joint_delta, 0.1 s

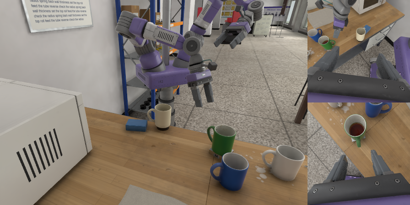R joints 30 54 55 94 99 -54 40, 588 -123 196, 39 10 -91, 25 -97 0, 60. L joints 0 11 -4 107 36 64 68, 421 87 385, 7 -77 -63, -100 -2 -8, 94. Torso joints 327. Camera 1128 -570 522, -83 34 -44, 38 92 0

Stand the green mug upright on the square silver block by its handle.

R500498503499505497496500
